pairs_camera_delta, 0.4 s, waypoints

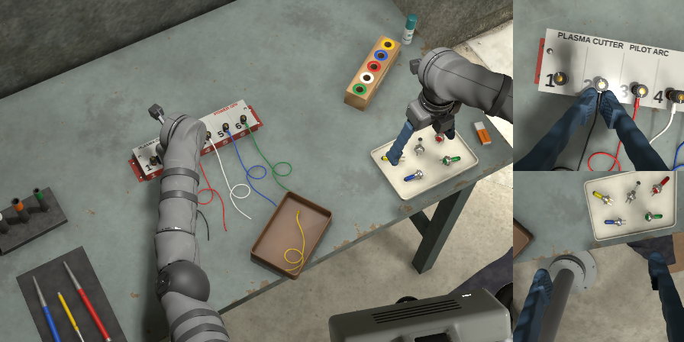R 343 -56 1614, 0 48 88, 89 -40 21, 124. L -189 -26 1817, -16 19 97, 88 -42 22, 4. Camera 1624, 0 -48 -88

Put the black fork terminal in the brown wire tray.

R: position x=+0 y=+0 z=+0 | L: position x=+12 y=+17 z=-13 rotation rx=+0.0 ry=+0.1 rz=-0.1 grip=-4
